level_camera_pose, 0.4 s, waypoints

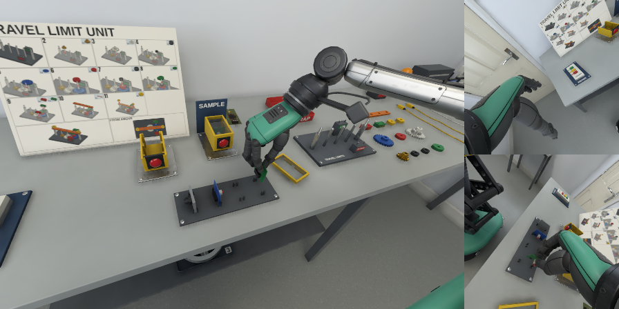R 94 304 309, 5 100 2, -95 5 -31, 0, tips 15 40 124, 23 52 125, 7 53 125, -10 40 61, -21 39 55. L -477 73 -83, 0 100 0, 35 0 -94, 96, tips 15 12 123, 21 -106 124, 4 -106 125, -13 -107 122, -28 -104 102. Base. Head -21 28. Camera 389, 6 67 74, 100 -9 0
R524576327505600502405505469000t500500500i500500500m500500500r500500500l500500500 L381518229500600500535500406096t500500500i500500500m500500500r500500500l500500500 B500500500 E500500

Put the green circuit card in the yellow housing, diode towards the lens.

R506568332505600499401505509000t501510497i499495498m499496498r500501496l500501497 B500500501 E501500
